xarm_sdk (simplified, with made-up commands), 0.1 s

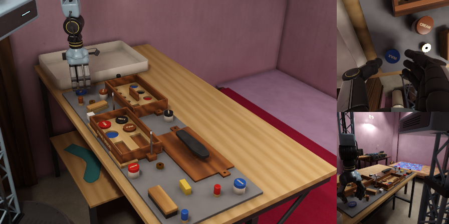R 172 509 76, 0 -1 -100, 49 -87 0, 57, tips 0 -41 176, 30 39 178, 0 39 178, -30 39 178. Camera 889 -1025 891, -16 85 -51, 98 20 2
arm.set_servo_cartesian([171.8, 509.0, 75.9, 179.7, 0.3, 29.4])
arm.set_gripper_position(315)
arm.move_thumb(0.0, -40.6, 176.1)
arm.move_index(30.3, 38.6, 178.0)
arm.move_middle(0.0, 39.2, 177.9)
arm.move_ring(-30.3, 38.8, 177.9)

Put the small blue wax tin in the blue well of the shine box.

arm.set_servo_cartesian([172.8, 509.5, 51.6, 179.8, 0.3, 29.4])
arm.set_gripper_position(341)
arm.move_thumb(0.0, -43.0, 176.2)
arm.move_index(30.3, 40.9, 178.0)
arm.move_middle(0.0, 41.4, 177.9)
arm.move_ring(-30.3, 40.6, 177.9)
